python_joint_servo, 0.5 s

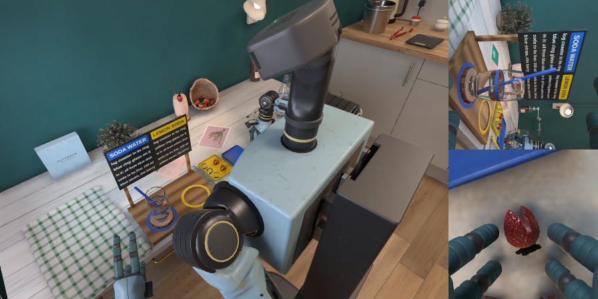R joints 3 56 -8 95 -115 84 -148, 427 -404 28, 7 16 -98, 92 -40 0, 39, tips 19 -27 131, 19 28 131, -19 28 131, -19 -28 131. L joints -42 -10 46 128 109 -72 90, 312 308 166, 86 -51 -7, 3 -8 100, 112, tips 19 66 131, 19 -66 131, -19 -66 131, -19 66 131. Torso joints 709. Base. Camera -126 384 823, 53 -54 -65, -73 -68 -4
right.servo_j([0.058, 0.985, -0.144, 1.663, -2.015, 1.464, -2.582])
right.gripper.move(0.039)
right.move_thumb(0.019, -0.027, 0.131)
right.move_index(0.019, 0.028, 0.131)
right.move_middle(-0.019, 0.028, 0.131)
right.move_ring(-0.019, -0.028, 0.131)
left.servo_j([-0.733, -0.170, 0.808, 2.240, 1.901, -1.262, 1.562])
left.gripper.move(0.112)
left.move_thumb(0.019, 0.066, 0.131)
left.move_index(0.019, -0.066, 0.131)
left.move_middle(-0.019, -0.066, 0.131)
left.move_ring(-0.019, 0.066, 0.131)
torso.move(0.709)
base.move(0.000, 0.000, 0.000)

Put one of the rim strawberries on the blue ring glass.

right.servo_j([0.061, 0.983, -0.148, 1.658, -2.015, 1.463, -2.585])
right.gripper.move(0.028)
right.move_thumb(0.019, -0.023, 0.130)
right.move_index(0.019, 0.019, 0.129)
right.move_middle(-0.019, 0.020, 0.129)
right.move_ring(-0.019, -0.020, 0.129)
